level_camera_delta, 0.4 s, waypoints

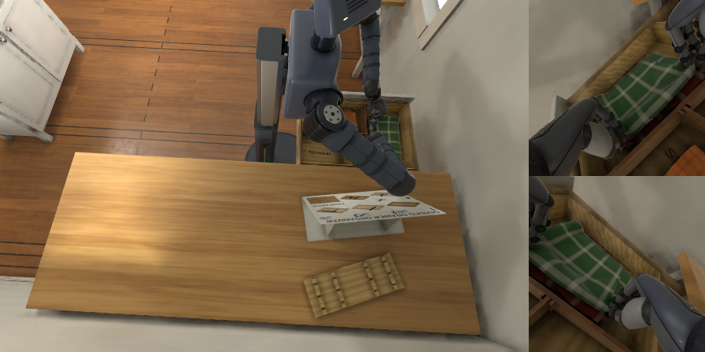R 597 1154 499, -4 100 4, 100 4 3, 0, tips 14 39 125, 21 51 126, 4 50 125, -12 48 122, -28 50 109. L 607 1154 705, -4 100 -2, -97 -3 25, 0, tips 15 -36 123, 21 -49 125, 4 -52 124, -13 -48 122, -28 -50 110. Base. Camera 1202, 1 95 30, 100 -1 0

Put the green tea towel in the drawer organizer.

R503500500500500500529t501487500i500518500m500517501r500517499l500520500 L502500500500500500527t500510501i500481500m500484501r501483499l500483500
